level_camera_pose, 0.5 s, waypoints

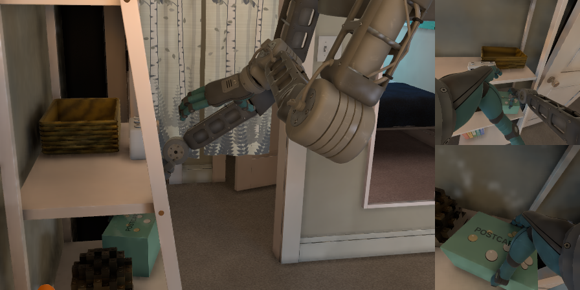R -216 603 1244, -3 96 -26, -100 -1 8, 96, tips 16 -22 117, 20 110 121, 4 109 124, -13 109 120. L 2 279 1169, -12 77 63, 98 2 17, 96, tips 15 36 106, 21 -130 107, 4 -130 109, -13 -131 104. Base. Camera 1341, 0 30 96, 100 -2 0
R446651561497596474400499508096t500500500i500500500m500500500r500500500 L500570542488577563598502517096t500500500i500500500m500500500r500500500 B500500500

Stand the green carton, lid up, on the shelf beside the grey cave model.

R446651561498596473400500508096t498504501i499491503m502495501r500497501
